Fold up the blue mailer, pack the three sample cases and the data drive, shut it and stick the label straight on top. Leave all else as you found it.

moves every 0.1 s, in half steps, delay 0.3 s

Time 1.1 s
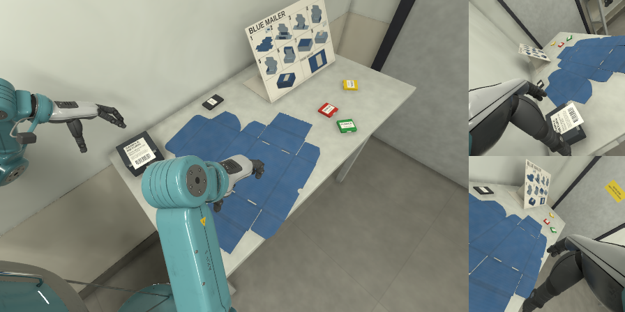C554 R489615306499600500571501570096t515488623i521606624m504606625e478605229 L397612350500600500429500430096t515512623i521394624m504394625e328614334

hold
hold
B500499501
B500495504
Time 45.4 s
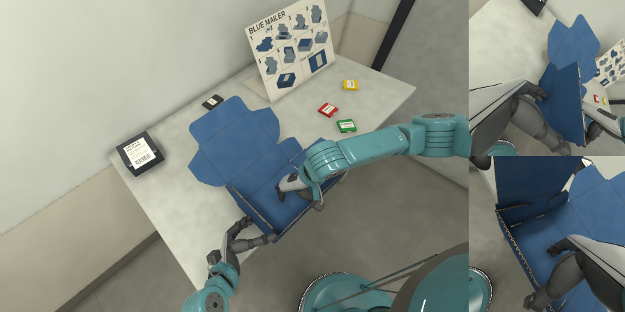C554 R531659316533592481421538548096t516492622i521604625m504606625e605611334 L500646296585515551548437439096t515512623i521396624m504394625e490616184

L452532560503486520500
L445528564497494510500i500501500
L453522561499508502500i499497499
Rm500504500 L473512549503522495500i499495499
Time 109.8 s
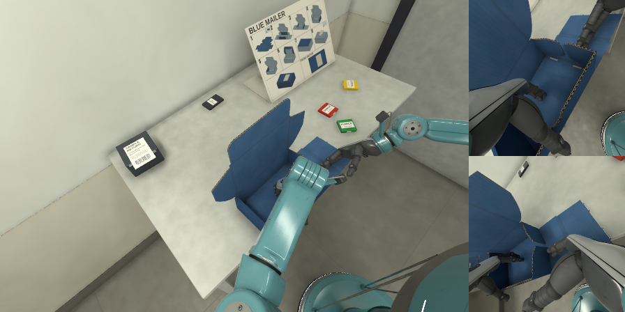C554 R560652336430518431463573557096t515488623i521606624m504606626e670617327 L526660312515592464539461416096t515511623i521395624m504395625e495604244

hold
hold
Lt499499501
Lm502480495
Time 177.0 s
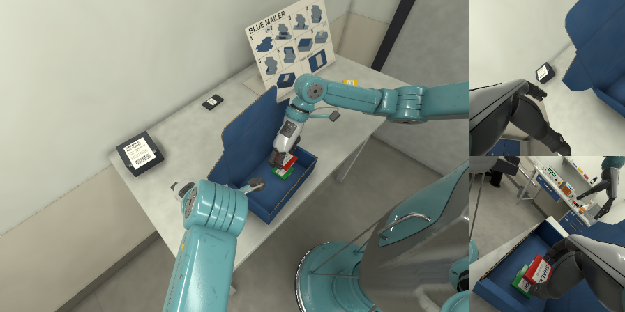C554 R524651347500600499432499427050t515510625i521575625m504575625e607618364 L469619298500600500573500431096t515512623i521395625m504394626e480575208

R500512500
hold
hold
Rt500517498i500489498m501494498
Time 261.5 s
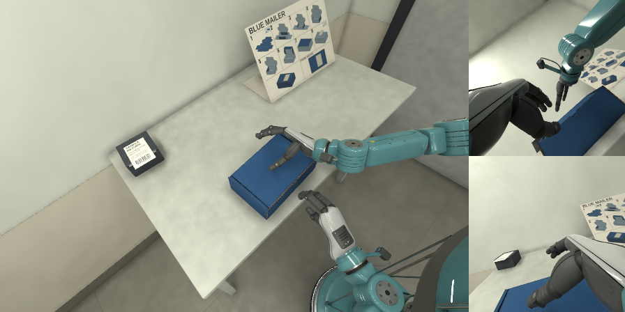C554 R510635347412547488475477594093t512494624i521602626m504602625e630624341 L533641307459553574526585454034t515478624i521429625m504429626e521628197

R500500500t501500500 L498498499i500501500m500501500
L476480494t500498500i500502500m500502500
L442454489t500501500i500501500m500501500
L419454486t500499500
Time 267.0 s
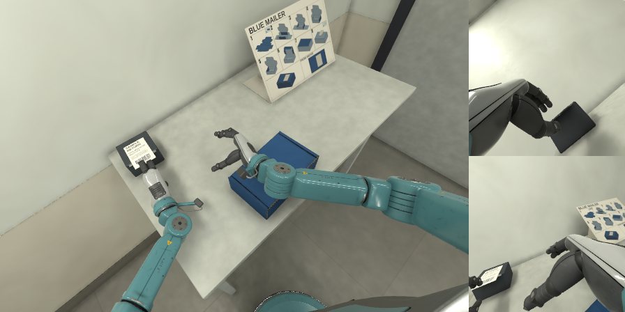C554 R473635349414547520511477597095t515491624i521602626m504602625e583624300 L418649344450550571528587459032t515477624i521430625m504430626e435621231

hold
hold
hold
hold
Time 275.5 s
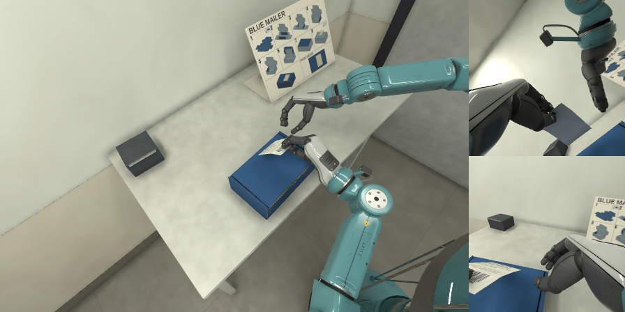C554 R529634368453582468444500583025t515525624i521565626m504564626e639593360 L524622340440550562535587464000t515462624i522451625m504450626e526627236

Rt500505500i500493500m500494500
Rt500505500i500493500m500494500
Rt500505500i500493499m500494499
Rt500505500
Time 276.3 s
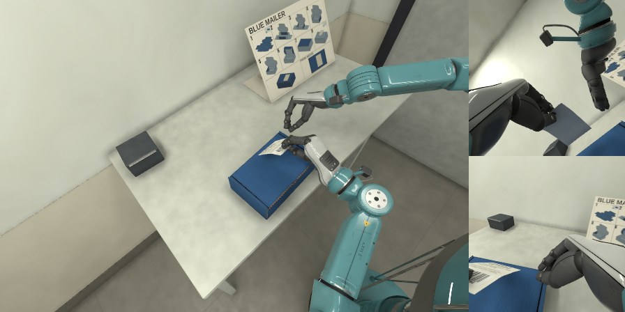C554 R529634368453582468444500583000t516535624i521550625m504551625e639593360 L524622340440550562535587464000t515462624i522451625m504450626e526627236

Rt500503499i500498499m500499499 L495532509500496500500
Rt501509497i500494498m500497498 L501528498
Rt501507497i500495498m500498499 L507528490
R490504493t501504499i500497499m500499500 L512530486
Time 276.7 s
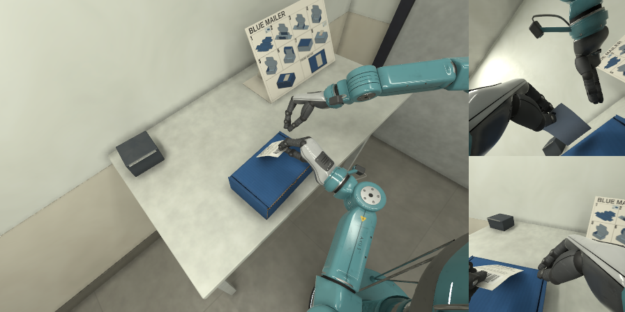C554 R529634368453582468444500583000t515540625i521551625m504550626e639593360 L522628342437550560537587466000t515462624i522451625m504450626e529628239

R476512480 L515532485e505508491
R468518476 L515536485t501490497i499505498m500504498
R469518477 L512536486
R479512484i499497499 L511534488
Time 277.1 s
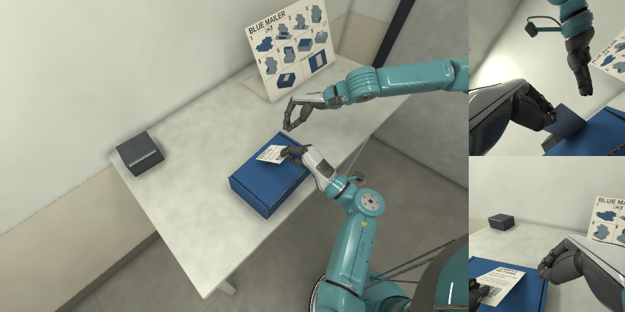C554 R528634367453582468444500583000t515541624i522550625m504549625e638593360 L524634340437550560537587466000t515462624i522451625m504450626e531629237

R490504493 L509532491
L506524497
hold
hold
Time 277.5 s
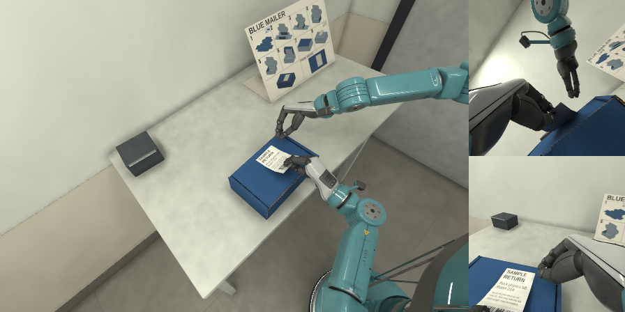C554 R522638363453582468444500583000t515541624i521551625m504549625e632596358 L527641337437550560537587466000t515461624i522450625m504450626e533631235

R496502495 L500500500
R477510472
R455518448t500503498i500497499
R448526445
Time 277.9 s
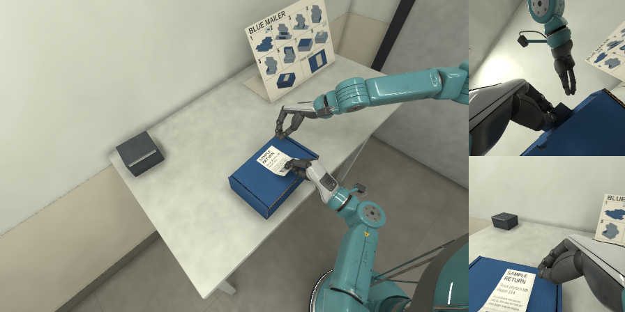C554 R522637363453582468444500583000t515541624i521551625m504549625e632596358 L527644337437550560537587466000t515461624i522450625m504450626e534632235

R457530454t500503499e455516474
R476530473
R490522493
R500514500t501504499
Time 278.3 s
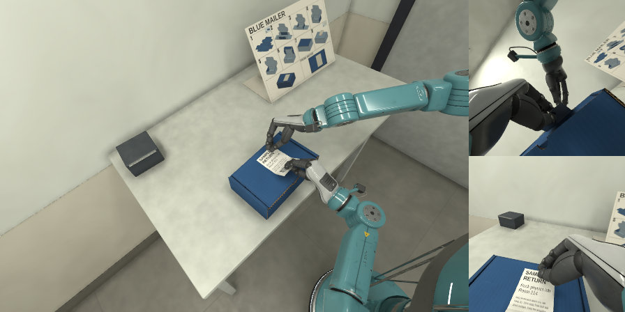C554 R513642353453582468444500583000t515540624i521550625m504549625e624599354 L527644337437550560537587466000t515461624i522450625m504450626e534632235

R503506499m500501501
R508496493
R517486486 L500500500
R518492483
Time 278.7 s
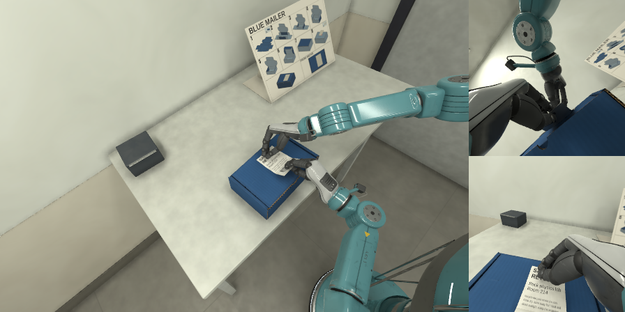C554 R511645351452582468444500583000t515540624i521550625m504548624e620601351 L527644337437550560537587466000t515461624i522450625m504450626e534632235

R518508483
R511518488
R504518497
R503516499
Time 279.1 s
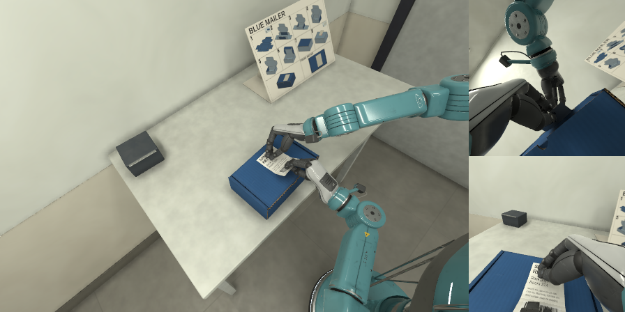C554 R514644348453582468444500583000t515540624i521550625m504549625e623601352 L527644337437550560537587466000t515461624i522450625m504450626e534632235

hold
hold
L500498500t501495499i499503499m500502499
Lt501500500i500499500m500501500
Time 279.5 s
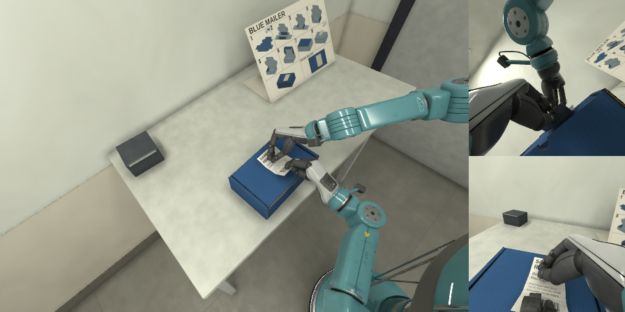C554 R514645347452582468444499583000t515540624i521550625m504548624e624603352 L527644337437550560537587466000t515461624i522450625m504450626e534632235

L500498500t500501500m500499500
L500496500t500502500i500498500m500498500
L500496500t500502500i500497500m500497500
L500496500t500503500i500497500m500497500
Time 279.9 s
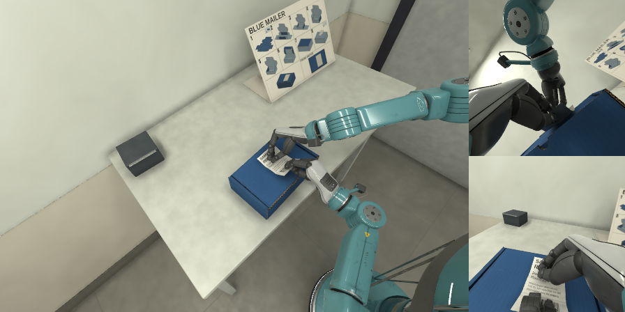C554 R514645347452582468444499583000t515540624i521550625m504548624e624603352 L527643337437550560537587466000t515462624i522450626m504449626e534632234

L501496498t500509500i500488500m500489500
L504496497t500512499i500488500m500488499
L509498491t501512499
Rm500502501 L517498484t501509499
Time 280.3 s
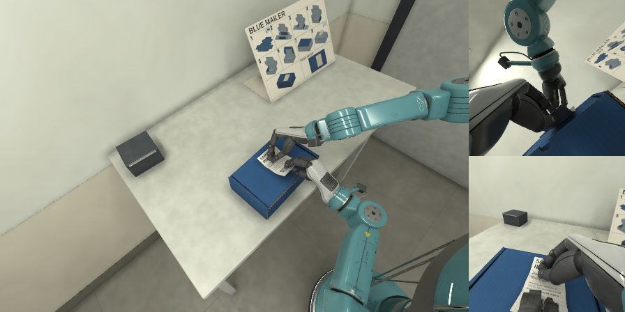C554 R514645347452582468444499583000t515540624i521550625m504548624e624603352 L527643337437550560537587466004t515466624i522447625m504446626e534632234

L520500479i499498500
L523500478t500503500
L522498480t499501500
L520500484t499499500
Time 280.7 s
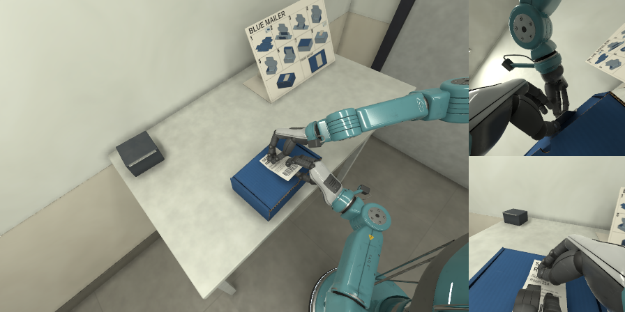C554 R515646347452582468444500583000t516540624i521550625m505544621e624603352 L529642335437550560537587466028t516478624i522436625m504435625e534632233

L511500492t499495501
Lt500493501
Lt500493500
Lt500495500
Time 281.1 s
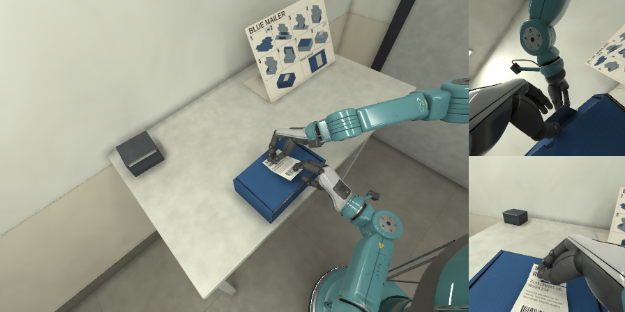C554 R515646347452582468444500583000t516540624i521550625m505544621e624603352 L533642331437550560537587466029t515479624i521435625m504435625e535634230

hold
L499500497t500503500i500496500m500496500e495498502
L504492484497500496500t500509500i500490500m500490500e490498490
R500508500 L503478470494502494500t500512500i500488500m500488500
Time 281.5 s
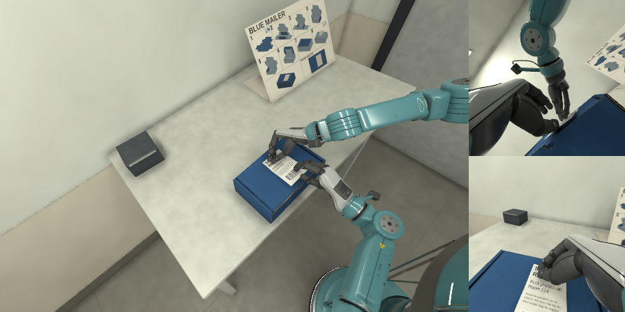C554 R515646347453582468444500583000t516540624i521550625m505544621e624603352 L533642331437550560537587466022t515472624i521435625m504435625e536634230

R507496495 L484458453490504490500
R517484486500502500500 L459440441486506488500
R530486471500504500500e523504508 L437442436486508488500e428476436
R540496460500506500500t500503499e528510504 L425452437490506490500e422464433
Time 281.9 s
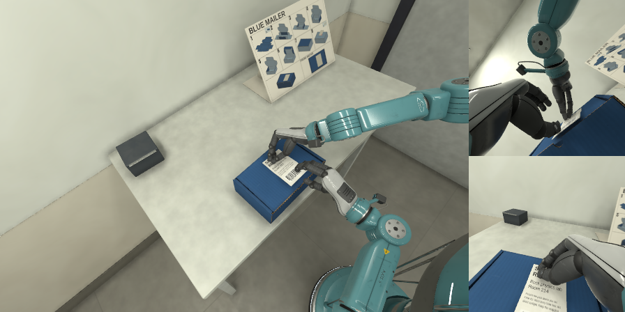C554 R515645346453582468444500583000t516540624i521550625m505545622e624603352 L534638326440554559539584463041t515481624i521425625m504425625e533634228

R529512472 L419456440490504493500e427456429
R510518490 L423460445492504493500e437452432
R501514498 L451476464496502495500
R501504498
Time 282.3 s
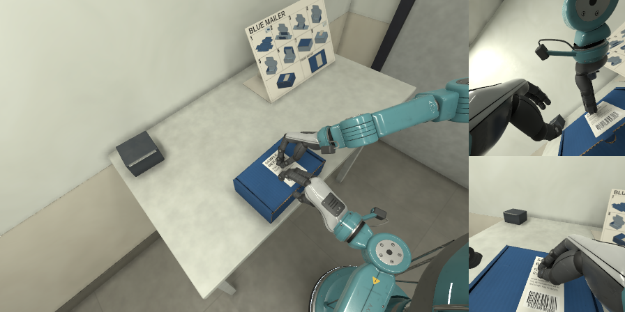C554 R522644340452582469447500585000t515540624i521550625m505549624e629604353 L520627312448564556544577454046t515484624i521422625m504422625e519629214

R508494493
R514486487
R518490480
R519504478
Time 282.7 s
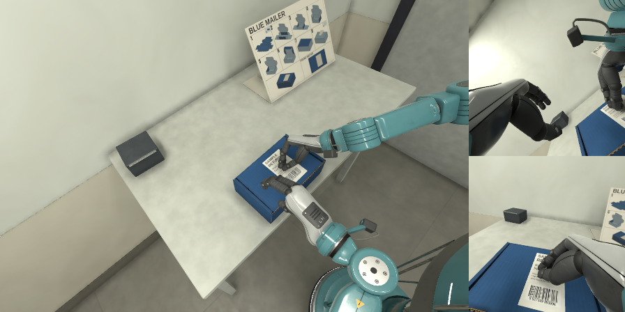C554 R522645339452582469447500585000t515540624i521550625m505549624e630606352 L512623306450567555545574451047t515484624i521422625m504422625e510622205

R511514488
R505516496
hold
R501504498
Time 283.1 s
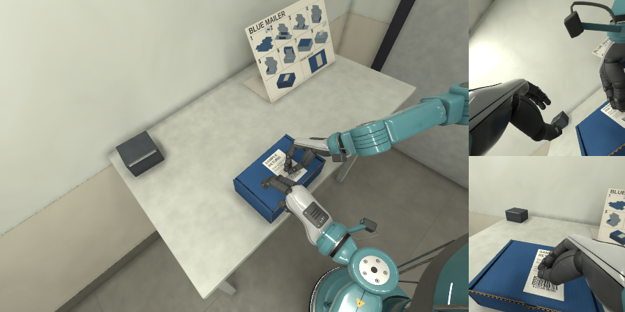C554 R526644335452582469447500585000t515540624i521550625m505549624e632606352 L512623306450567555545574451047t515484624i521422625m504422625e510623205

R507494492
R513484484
R519490478i500498499
R520506479e512504499
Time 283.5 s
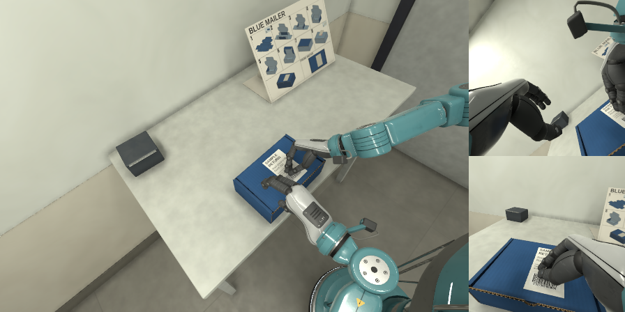C554 R526645335452582469447500585000t515540624i521550625m505549624e633607352 L512623306450567555545574451047t515484624i521422625m504422625e511623205

R514516487e510504499
R505514496
R501510498
R500500500
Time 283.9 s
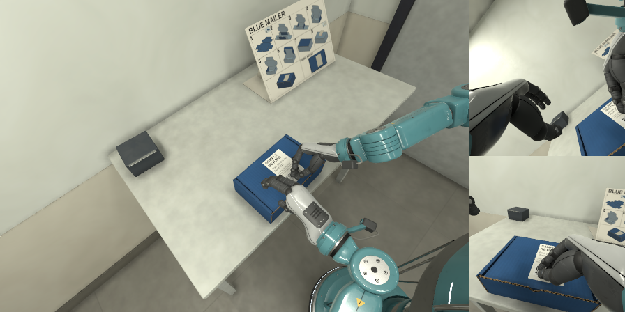C554 R530645331452582469447500585000t515540624i522550625m505549625e635608352 L512623306450567555545574451047t515484624i521422625m504422625e511623205

R504474502
R509442509
R527434530
R546444554e554454534
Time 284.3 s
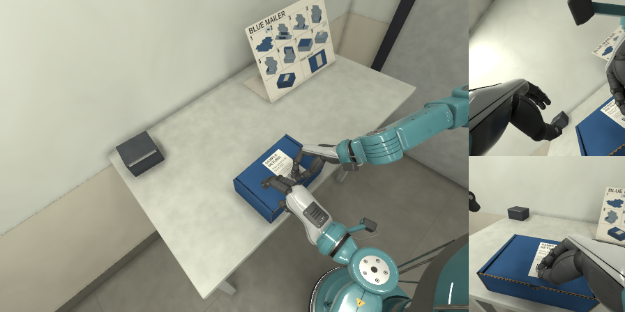C554 R531645331452582469447500585000t515540624i522550625m505549624e635608352 L512623306450567555545574451047t515484624i521422625m504422625e511622205

R559456568e571452534 L500500500
R562462570e579454527
R564470571e582458517
R561472572e578458511
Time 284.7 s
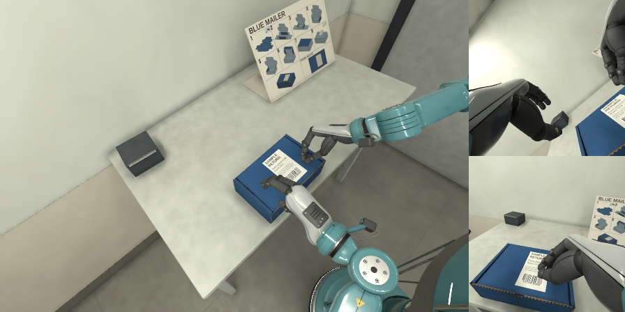C554 R538632339451582469447500585000t515540624i522550625m505549625e641601357 L512623306450567555545574451047t515484624i521422625m504422625e511622205

R554478561e563464505
R541484547e549472502
R522492526t500504499i499497499
hold
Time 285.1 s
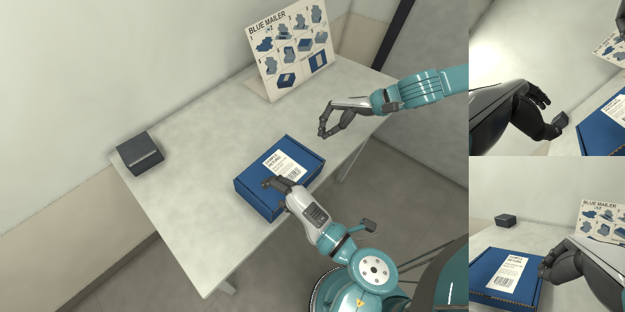C554 R551626354452582469447500585000t515540624i522550625m505549625e658592361 L512623306450567555545574451047t515484624i521422625m504422625e510622205

R499500502
hold
R503500499t501503499
R513494500t500497500i500504501m499506501
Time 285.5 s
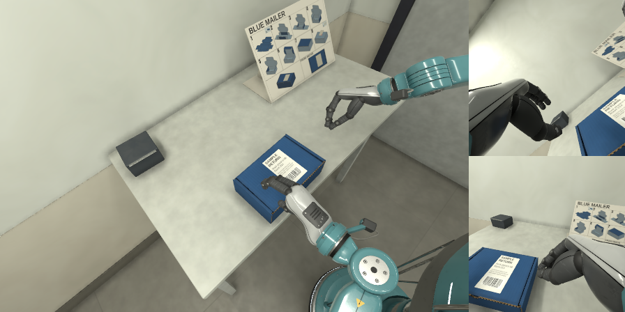C554 R556624359452582469447500585000t515541624i521551625m505549625e665588361 L512623306450567555545574451047t515484624i521422625m504422625e510623205

R524488502t500486501i500511501m499516502
R529484502t500480500i501521501m500519501
R530484500t500481500i500518500m500520500
R530484500i500515499
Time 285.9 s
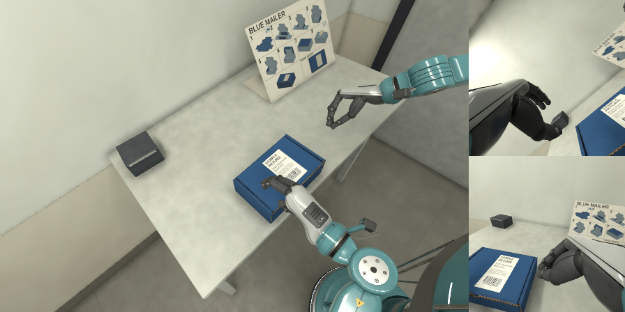C554 R557623359452582469447500585000t515539624i521552626m504552625e666588361 L512623306450567555545574451047t515484624i521422625m504422625e510623205

R529486502
R518492501
hold
hold
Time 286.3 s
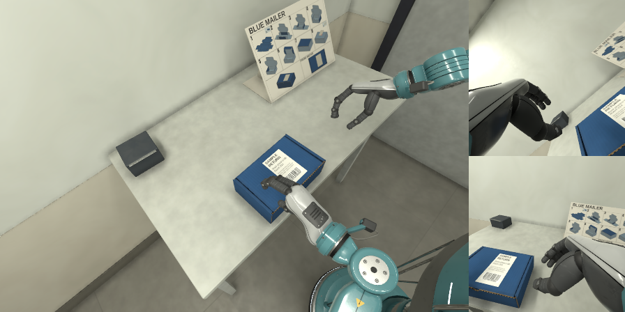C554 R564620359452582469447500585039t515519624i521573626m504574626e673584360 L512623306450567555545574451047t515484624i521422625m504422625e510623205

hold
hold
hold
hold
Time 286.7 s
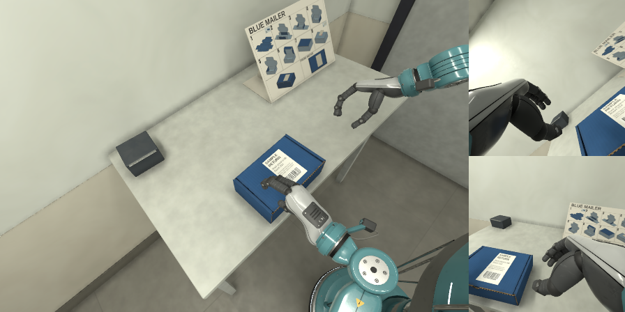C554 R565619359452582469447500585042t515518624i521575625m504575626e675583359 L512623306450567555545574451047t515484624i521422625m504422625e510623205

hold
hold
hold
hold
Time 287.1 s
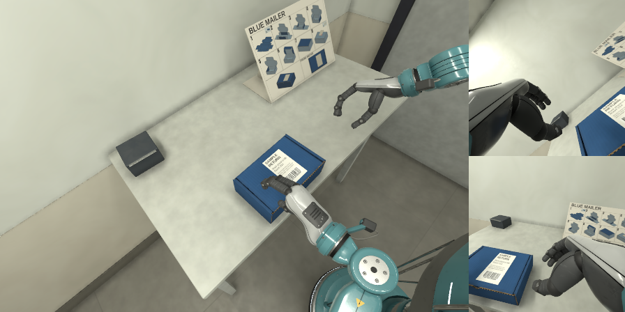C554 R565619359452582469447500585042t515518624i521575625m504575626e675583359 L512623306450567555545574451047t515484624i521422625m504422625e510623205

done
